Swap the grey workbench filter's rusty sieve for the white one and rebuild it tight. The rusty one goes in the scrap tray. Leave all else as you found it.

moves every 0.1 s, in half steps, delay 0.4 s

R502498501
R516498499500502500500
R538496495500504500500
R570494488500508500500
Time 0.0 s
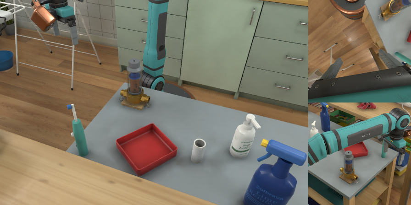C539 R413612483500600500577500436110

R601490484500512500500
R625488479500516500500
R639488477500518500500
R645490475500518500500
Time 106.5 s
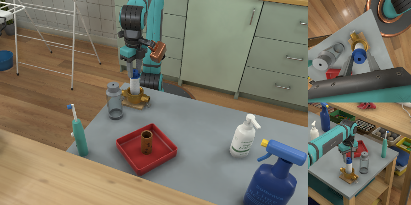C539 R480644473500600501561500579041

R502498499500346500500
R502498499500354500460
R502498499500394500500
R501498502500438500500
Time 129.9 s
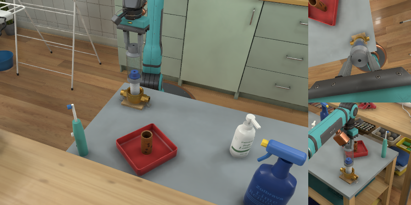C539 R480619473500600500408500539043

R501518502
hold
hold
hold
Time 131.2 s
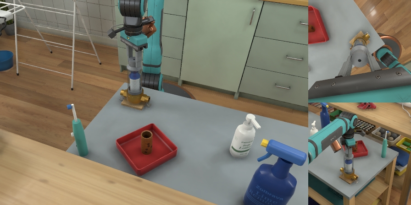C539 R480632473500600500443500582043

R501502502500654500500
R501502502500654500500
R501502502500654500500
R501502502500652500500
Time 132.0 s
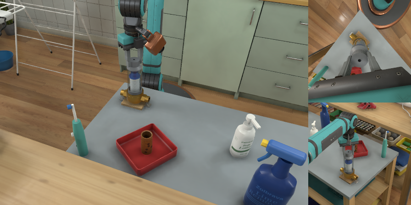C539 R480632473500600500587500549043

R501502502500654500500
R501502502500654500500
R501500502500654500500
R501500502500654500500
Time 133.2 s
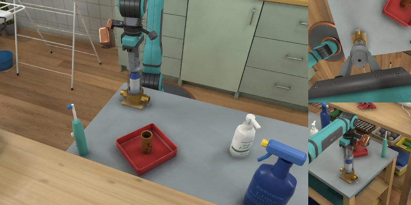C539 R480632473500600500461500408043

R501500502500562500500
hold
R502498501500500500500
R502498501500456500500
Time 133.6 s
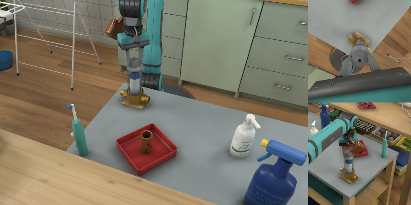C539 R480633473500600500406500466048

R502498501500410500500
R501498502500374500500
R501498502500356500500
R501498502500350500500
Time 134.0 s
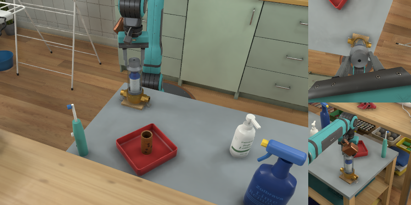C539 R480633473500600500400500491054

R501498502498348501500
R501498502498348501500
R501498502498348501500
R501498502500348500500
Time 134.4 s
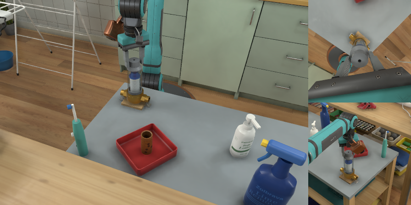C539 R480633473500600500420500440054

R501498502500348500500
R501498502500348500500
R501498502498348501500
R503498503498346499500
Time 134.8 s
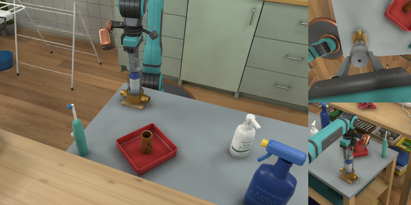C539 R480633473500600500480500402054

R503498503499346498500
R501498502500348500500
R501498502500348500500
R501498502500348500500
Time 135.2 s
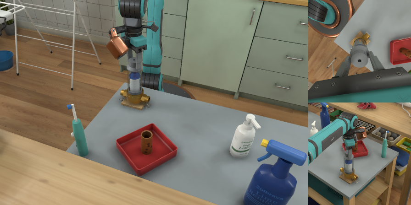C539 R480633473500600500566500425054

R501498502500348500500
R501498502500348500500
R501498502500348500500
R501498502500348500500
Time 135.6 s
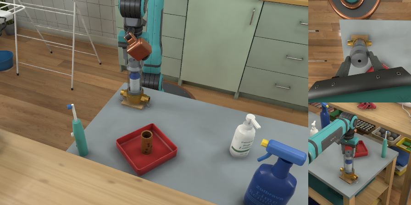C539 R480633473500600500600500498054

R501498502502348499500
R501498502502348499500
R501498502502346499500
R501498502500346500500
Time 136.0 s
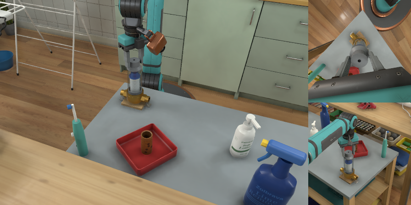C539 R480633473500600500569500572054

R501498502500348500500
R501498502500348500500
R502498501500356500500
R502498501500394500500
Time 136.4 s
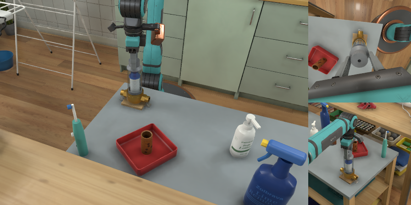C539 R480633473500600500494500600054

R502498501500438500500
R501498502
R501498502500492500460
R501498502500498500460
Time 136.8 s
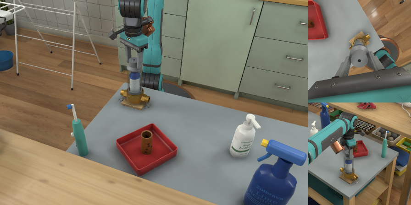C539 R480633473500600500429500570054

R501498502500500500460
R501498502500500500490
R501498502500500500490
R501498502500500500490
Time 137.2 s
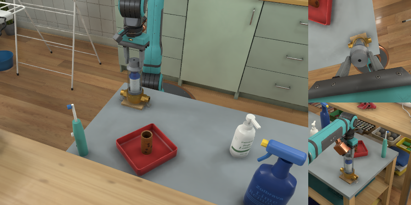C539 R480633473500600500408500540043

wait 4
R501498502500546500500
R501498502500592500500
R501498502500630500500
R501498502500646500500
R501498502500650500500
R501498502500652500500
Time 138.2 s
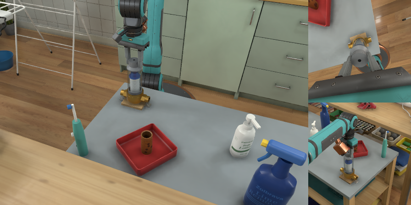C539 R480633473500600500413500549042

R501498502500652500500
R501498502502654499500
R501498502502654499500
R501498502502654499500
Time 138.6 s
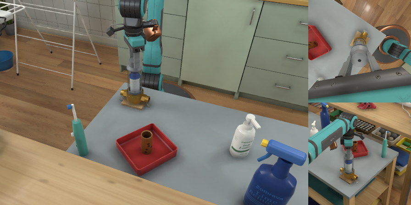C539 R480633473500600500462500593042

R501498504500654500500
R501498504500652500500
R501498504500652500500
R501498504500652500500
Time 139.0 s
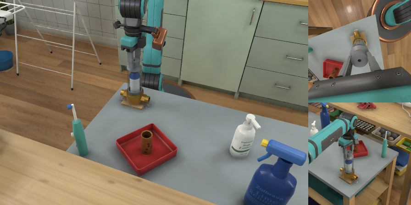C539 R480633473500600500543500590042

R501498504500654500500
R501498504500654500500
R501498504500654500500
R501498504500654500500
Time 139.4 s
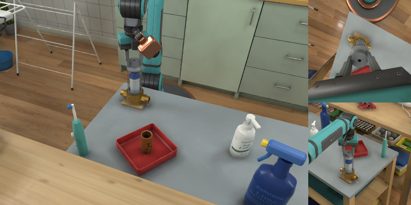C539 R480633473500600500598500519042

R501498504500652500500
R503498503500652500500
R503498503500652500500
R503498503500654500500
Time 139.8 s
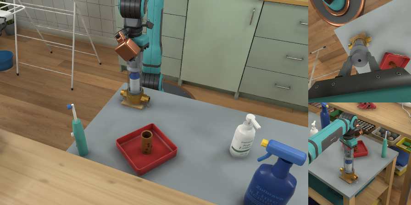C539 R480633473500600500580500440042

R502498501500654500500
R502498501500646500512
R502498501500606500500
R502498501500562500500
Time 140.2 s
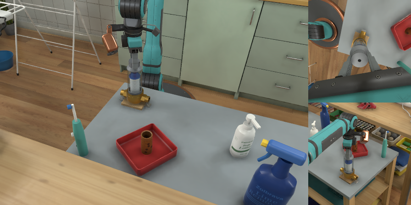C539 R480633473500600500510500401042

hold
R501498502500500500500
R501498502500456500500
R501498502500410500500
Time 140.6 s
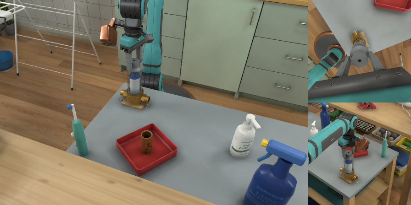C539 R480633473500600500442500419054

R501498502500374500500
R501498502500356500500
R501498502498350501500
R501498502498346499500
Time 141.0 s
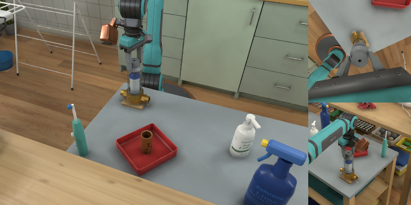C539 R480633473500600500446500416054

R501498502499346498500
R501498502500346500500
R501498502500346500500
R501498502498348501500
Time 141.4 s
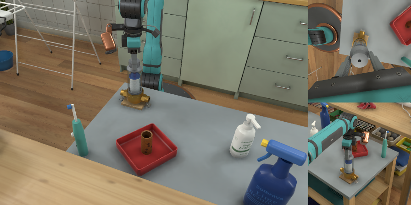C539 R480633473500600500519500402054

R501498502499348498500
R501498502499348498500
R501498502500346500500
R501498502500346500500
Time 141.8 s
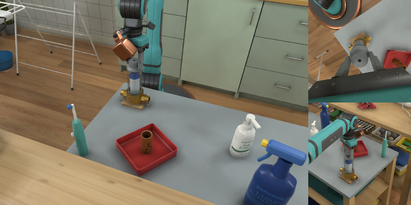C539 R480633473500600500579500439054

R502498501500346500500
R502498501500346500500
R501498502500348500500
R501498502500348500500
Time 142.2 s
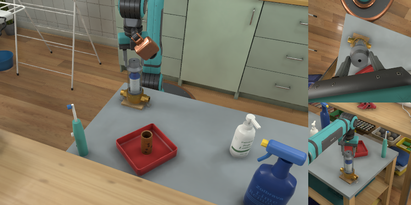C539 R480633473500600500598500517054

R501498502500348500500
R501500502502346499500
R501500502502346499500
R501498502502346499500
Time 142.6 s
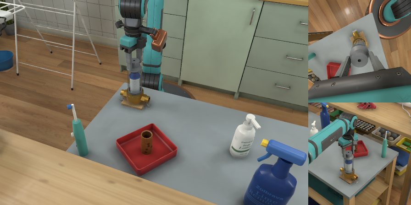C539 R480633473500600500544500590054

R501498502500348500500
R501498502500354500500
R501498502500394500500
R501498502500438500500
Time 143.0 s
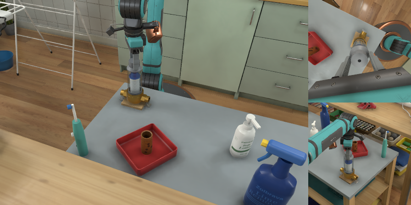C539 R480634473500600500463500593054

hold
R502498501500492500460
R502498501500498500460
R501498502500500500460
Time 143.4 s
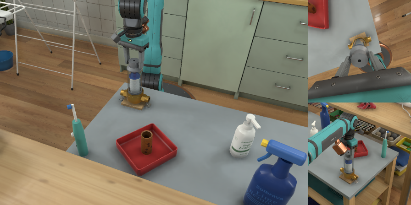C539 R480633473500600500413500550054

R501498502500500500490
R501498502500500500490
R501498502500500500490
hold
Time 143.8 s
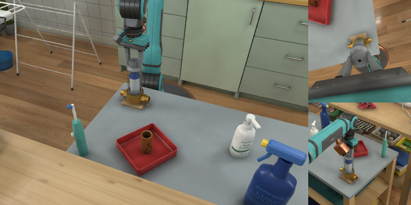C539 R480633473500600500408500540042

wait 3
R501498502500546500500
R501498502500592500500
R501498502500630500500
R501498502501644502500
R501498502501650502500
R501498502501652502500
R501498502501652502500
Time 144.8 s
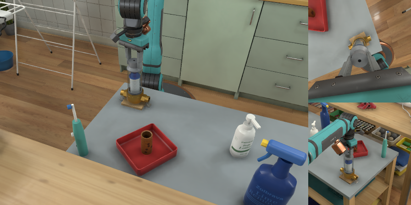C539 R480633473500600500422500563042

R501498502501652502500
R501498502500652500500
R501498502500652500500
R501498502500652500500
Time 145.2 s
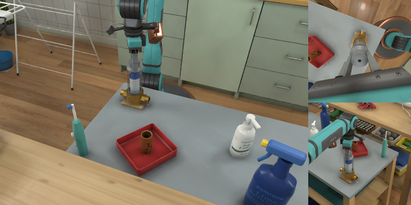C539 R480634473500600500492500600042

R501498504502652499500
R501498504502652499500
R501498504502654499500
R501498504502654499500
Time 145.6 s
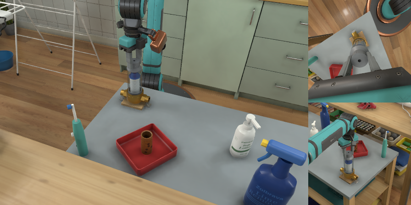C539 R480634473500600500568500573042

R501498504502652499500
R501498504502652499500
R501498504500652500500
R501498504500652500500
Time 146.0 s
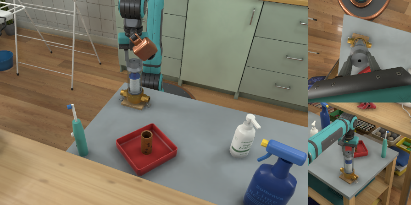C539 R480634473500600499599500510042

R502498501499652498500
R502498501499652498500
R502498501499652498500
R502498501499652498500
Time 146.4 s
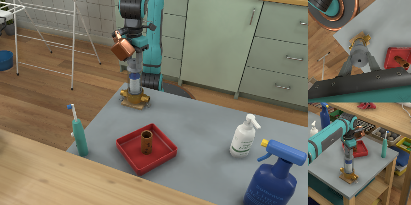C539 R480634473500600500567500426042

R502498501500654500500
R501498502500654500500
R501498502500484500490
R499498502500440500490
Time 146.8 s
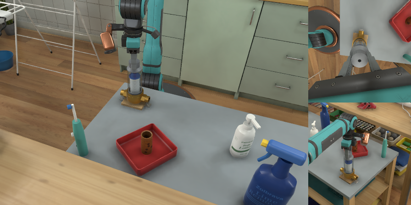C539 R480634473499600500492500400042

R499498502500412500490
hold
hold
R499498502500520500500
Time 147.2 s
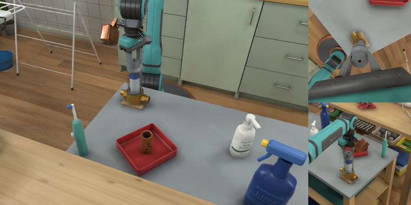C539 R480634472500600500439500421043

R499498502500554500500
R499498502500576500500
R499498502500578500500
R499498502500570500500
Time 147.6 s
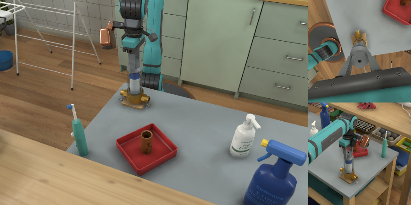C539 R480634473500600500469500405043

R499498502498556501500
R501498504500540500500
R501498502
hold
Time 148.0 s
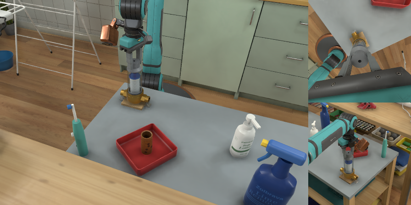C539 R480634472500600500440500420043

hold
hold
R501498502498512501517
hold
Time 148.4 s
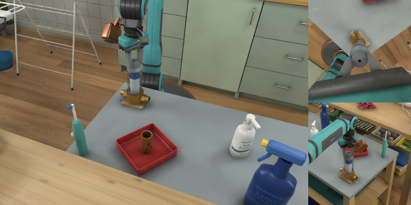C539 R480634473500600500425500433042

hold
hold
R501496502500504500526
R501478502
R501456502
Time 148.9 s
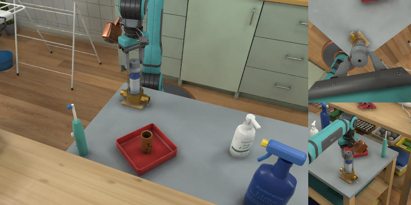C539 R480634473499600500423499436059

R502430501
R502412501
R502408501
R501416502
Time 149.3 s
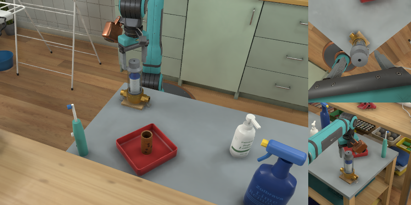C539 R480633473499600500422499437085

R501436502
R501454502
hold
R501486502
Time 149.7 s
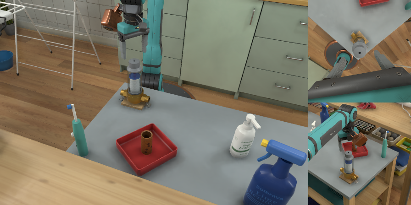C539 R480620473499600500422499438085

hold
hold
hold
hold
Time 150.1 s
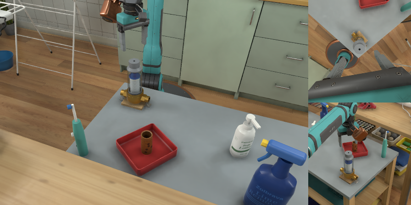C539 R480613473499600500422499438085

hold
hold
hold
hold
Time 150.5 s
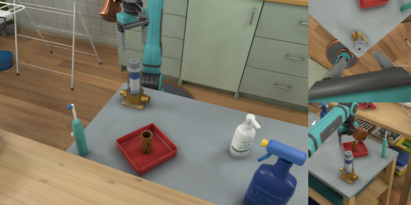C539 R480613473499600500422499438085

hold
hold
hold
hold
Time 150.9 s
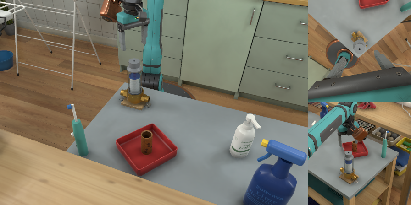C539 R480613473499600500422499438085

done
